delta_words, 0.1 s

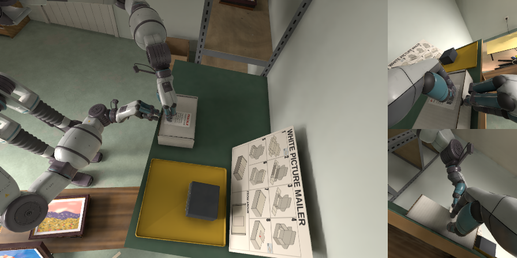R -77 791 517, 92 38 -7, 38 -92 -4, 5, tips 21 40 154, 24 76 155, 9 54 93. L -24 747 496, 8 98 -16, -42 18 89, 0, tips 18 -55 152, 25 -66 155, 9 -56 79. Base. Camera 1692, 11 86 50, 99 -12 0

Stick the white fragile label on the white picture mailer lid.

R left 10 up 21 near 2 open 9t500493500i499508501m500500500 L left 1 up 28 away 9 tipaway 0t505496496i502509493m500500505 B500500500
